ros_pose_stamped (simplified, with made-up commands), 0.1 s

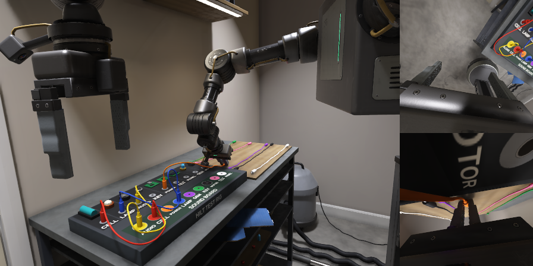R 454 -361 28, -16 -69 -71, 98 -22 0, 11. L 490 401 284, 0 0 -100, 0 -100 0, 110. Base. Camera 276 676 364, 26 -95 -19, -97 -25 -5
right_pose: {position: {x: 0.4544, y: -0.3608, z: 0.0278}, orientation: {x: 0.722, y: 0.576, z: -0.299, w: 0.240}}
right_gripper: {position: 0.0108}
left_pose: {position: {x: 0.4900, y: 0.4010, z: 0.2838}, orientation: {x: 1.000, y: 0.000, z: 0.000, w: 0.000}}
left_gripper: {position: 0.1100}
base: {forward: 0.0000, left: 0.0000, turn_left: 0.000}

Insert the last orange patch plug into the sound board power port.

right_pose: {position: {x: 0.4554, y: -0.3558, z: 0.0649}, orientation: {x: 0.738, y: 0.574, z: -0.281, w: 0.217}}
right_gripper: {position: 0.0000}
left_pose: {position: {x: 0.4900, y: 0.4007, z: 0.2843}, orientation: {x: 1.000, y: 0.000, z: 0.000, w: 0.000}}
